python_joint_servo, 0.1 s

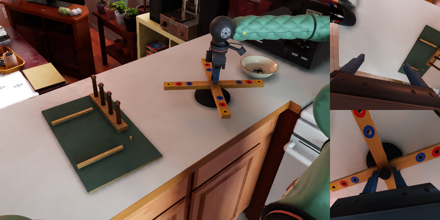R joints 111 63 -100 121 -78 92 -167, 642 -311 1009, 0 0 -100, -69 72 0, 39. L joints 132 52 -117 75 112 -103 19, 826 523 1244, 0 0 -100, 0 -100 0, 110. Torso joints 555. Camera 44 547 1655, 56 -55 -62, -69 -73 2
right.servo_j([1.932, 1.105, -1.753, 2.109, -1.365, 1.607, -2.910])
right.gripper.move(0.039)
left.servo_j([2.303, 0.911, -2.046, 1.310, 1.949, -1.798, 0.338])
left.gripper.move(0.110)
torso.move(0.555)

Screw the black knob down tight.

right.servo_j([1.933, 1.104, -1.753, 2.107, -1.363, 1.609, -2.909])
right.gripper.move(0.025)
